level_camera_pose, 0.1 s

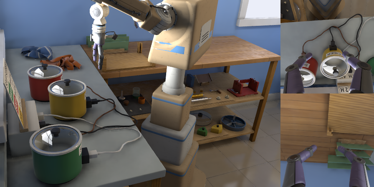R 43 528 2113, -2 100 6, -91 0 -40, 58, tips 0 -37 146, 0 37 146. L -168 507 1300, -4 100 -1, 36 0 -93, 84, tips 0 51 146, 0 -50 146. Base. Camera 738, 3 45 89, 100 -6 0
R511632778498600506409500460058t500500500i500500500 L458627575496600499536500407084t500500500i500500500 B500500500

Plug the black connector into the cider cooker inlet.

done
